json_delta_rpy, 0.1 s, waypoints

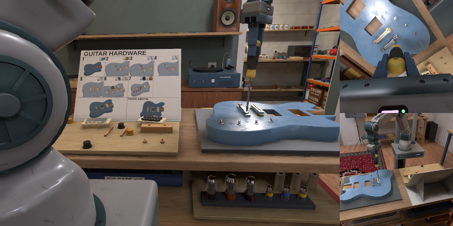R 522 -353 1117, 0 -1 -100, -80 60 0, 31. Camera -96 -152 1134, 95 7 -31, 7 -100 -2

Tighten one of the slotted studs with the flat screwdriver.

{"arm": {"position": {"x": -2.4, "y": 5.9, "z": -2.0}, "rotation": {"roll": 0.4, "pitch": 0.4, "yaw": -51.0}, "grip": 0.20}}
